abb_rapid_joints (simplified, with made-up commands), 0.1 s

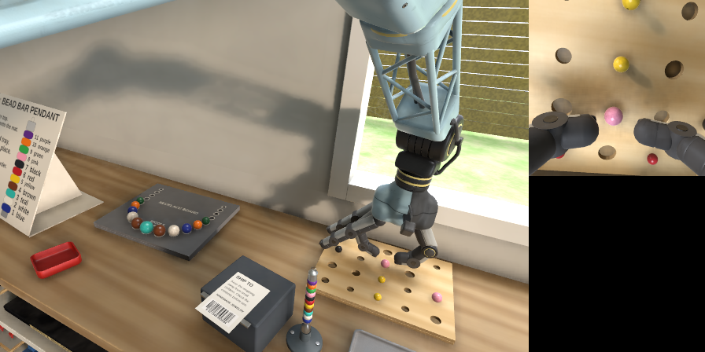R joints 26 68 14 62 -12 53 -111, 870 -270 35, -1 6 -100, -13 99 6, 28, tips 0 -27 158, 30 125 157, 0 24 160, -30 121 160. Torso joints 634. Camera 277 -290 480, 79 42 -44, 48 -87 3
MoveAbsJ [26.2,67.7,13.6,62.2,-12.0,52.8,-111.0], v10, fine, tool0;
g_MoveTo 28.3;
Set_thumb [0.0,-27.2,157.9];
Set_index [30.3,124.6,156.9];
Set_middle [0.0,24.3,159.7];
Set_ring [-30.3,121.3,160.1];
Set_torso [634.1];

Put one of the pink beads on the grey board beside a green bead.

MoveAbsJ [26.2,68.7,13.5,62.0,-12.1,51.8,-111.0], v100, fine, tool0;
g_MoveTo 21.7;
Set_thumb [0.0,-24.7,157.9];
Set_index [30.3,125.1,156.3];
Set_middle [0.0,19.3,159.7];
Set_ring [-30.3,125.4,156.2];
